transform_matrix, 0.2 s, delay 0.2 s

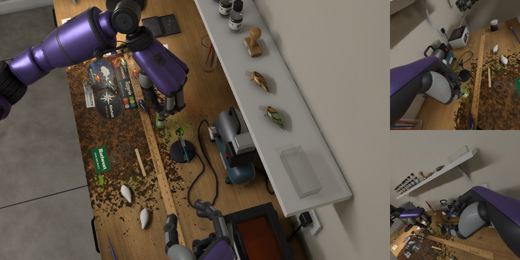R 648 217 290, -7 91 -42, 100 8 1, 50, tips 26 43 218, 42 120 220, 11 121 220, -17 71 116, -37 68 105. L 683 673 125, -7 -4 -100, -62 79 1, 13, tips 26 -63 217, 41 -102 219, 11 -101 219, -17 -75 97, -39 -74 88. Camera 544 -145 1366, 16 48 -86, 96 -29 1
right matrix: -0.036 0.997 -0.066 0.648 0.416 0.075 0.906 0.217 0.909 0.005 -0.417 0.290; gripper: 0.050; thumb: 0.026 0.043 0.218; index: 0.042 0.120 0.220; middle: 0.011 0.121 0.220; ring: -0.017 0.071 0.116; little: -0.037 0.068 0.105
left matrix: -0.782 -0.618 -0.074 0.683 -0.617 0.786 -0.041 0.673 0.084 0.014 -0.996 0.125; gripper: 0.013; thumb: 0.026 -0.063 0.217; index: 0.041 -0.102 0.219; middle: 0.011 -0.101 0.219; ring: -0.017 -0.075 0.097; little: -0.039 -0.074 0.088

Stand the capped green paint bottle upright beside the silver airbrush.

right matrix: -0.036 0.997 -0.066 0.648 0.416 0.075 0.906 0.217 0.909 0.006 -0.417 0.290; middle: 0.011 0.120 0.220; ring: -0.017 0.071 0.115; little: -0.037 0.069 0.104
left matrix: -0.783 -0.622 -0.019 0.683 -0.620 0.783 -0.059 0.673 0.052 -0.034 -0.998 0.106; gripper: 0.000; thumb: 0.029 -0.079 0.212; index: 0.039 -0.092 0.215; middle: 0.011 -0.096 0.217; ring: -0.018 -0.076 0.097; little: -0.038 -0.073 0.089
